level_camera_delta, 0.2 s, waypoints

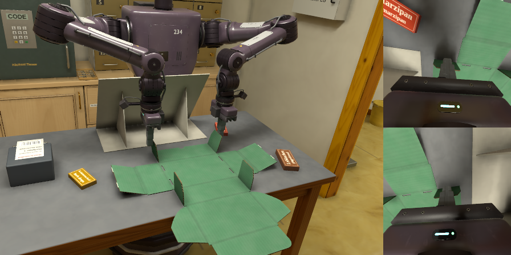R -103 523 918, 0 100 0, -32 0 95, 0. L 155 525 1029, 0 100 0, 47 0 -88, 0. Base. Camera 593, 4 44 90, 100 -8 0

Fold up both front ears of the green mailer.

R528501511500491499500 L472501487500510501501 B500500500
